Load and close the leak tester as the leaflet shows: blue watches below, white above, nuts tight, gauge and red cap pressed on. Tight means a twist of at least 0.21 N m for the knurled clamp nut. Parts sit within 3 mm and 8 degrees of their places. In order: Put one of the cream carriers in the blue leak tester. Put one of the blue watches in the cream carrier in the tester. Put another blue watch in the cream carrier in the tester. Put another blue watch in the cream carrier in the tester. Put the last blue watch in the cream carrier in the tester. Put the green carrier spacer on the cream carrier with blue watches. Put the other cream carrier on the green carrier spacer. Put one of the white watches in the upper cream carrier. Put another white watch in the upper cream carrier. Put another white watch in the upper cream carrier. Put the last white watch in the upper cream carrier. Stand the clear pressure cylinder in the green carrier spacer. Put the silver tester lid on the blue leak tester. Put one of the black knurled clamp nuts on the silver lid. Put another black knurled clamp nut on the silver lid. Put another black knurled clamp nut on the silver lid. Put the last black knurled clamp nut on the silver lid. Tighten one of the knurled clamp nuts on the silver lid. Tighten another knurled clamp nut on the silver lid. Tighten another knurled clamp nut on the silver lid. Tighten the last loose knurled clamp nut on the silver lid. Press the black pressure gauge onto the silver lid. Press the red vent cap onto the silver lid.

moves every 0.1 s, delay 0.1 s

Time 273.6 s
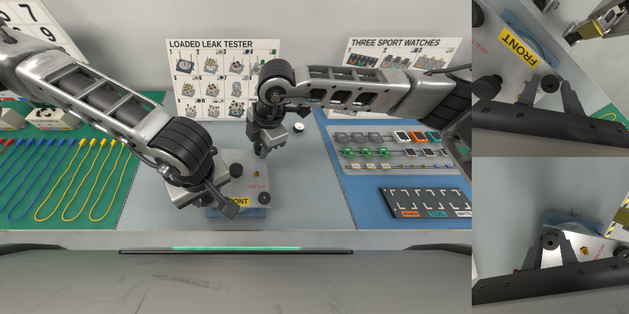C557 R519596316500600500537500407037e590540301 L484596280500600500419500441040e419522305 E500558

hold
R499500500500491500500 L500500500500510500500
R500500500500468500500 L500500500500533500500e503491501
R500500500500448500500 L500500500500551500500
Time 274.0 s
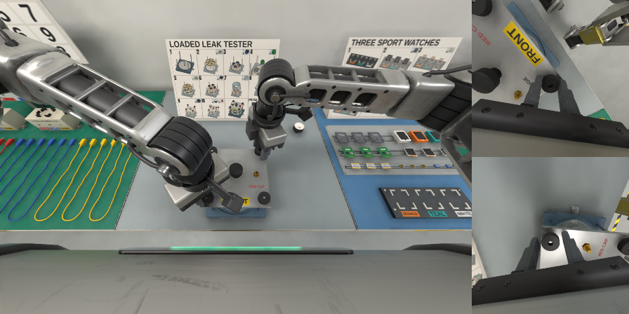C557 R519596316500600500535500406040e589540301 L484596280500600500420500440028e418523305 E500558

R500500500500441500500 L500500500500558500500
R500500500500441500500 L500500499500559500500
R500500500500441500500 L500500499500559500500e506490500
R500500500500441500500 L500500499499560500500
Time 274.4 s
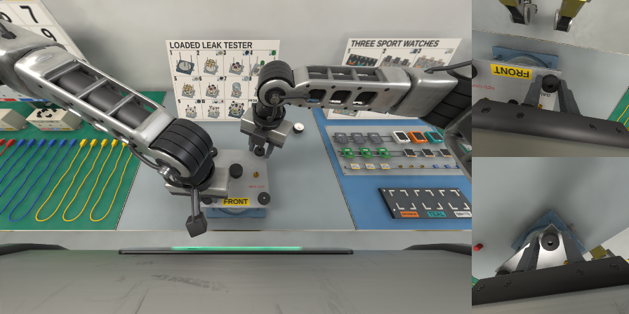C557 R519597316500600500593500463040e589538302 L484596280500600500402500518028e420520305 E500558

R500499500500441500500e499491502 L500501499499560500500
R500499500500441500500 L500501500500559500500
R500500500500440500500 L500501500500559500500e505491500
R500500500500440500500 L500501500499559500500
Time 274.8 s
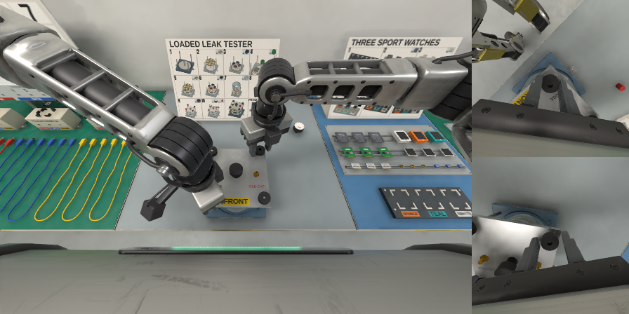C557 R519596316500600500587500549040e589534303 L484596281500600500453500588028e421515305 E500558

R500500500500441500500 L500501500499559500500
R500500500500441500500 L500501500500560500500e504491500
R500500500500441500500 L500501500500560500500
R500500500500441500500 L500501500499559501500
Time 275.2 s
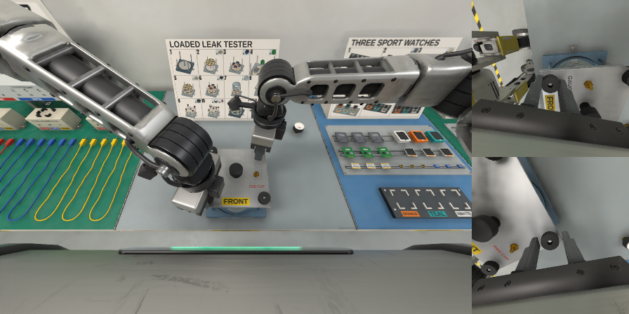C557 R519596316500600500515500599040e589532303 L484596280500600500540500592028e423511305 E500558

R500500500500441500500 L500501500499559501500
R500500500500441499500 L500501500500559500500e505491499
R500500500500441499500e497493502 L500501500500559500500
R500500500500440500500 L500501500500560501500
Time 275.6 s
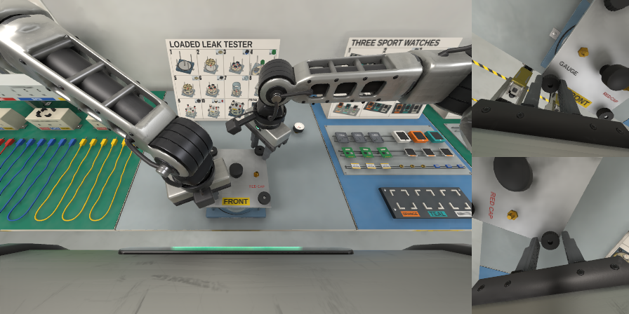C557 R519596316500600501433500574040e589531303 L484596280500600500597500526028e425507305 E500558

R500500500500440500500 L500501500500560500500
R500500500500441500500 L500501500499559500500e504493500
R500500500500441499500 L500501500500559501500
R500500501500441499500 L500501500500559500500
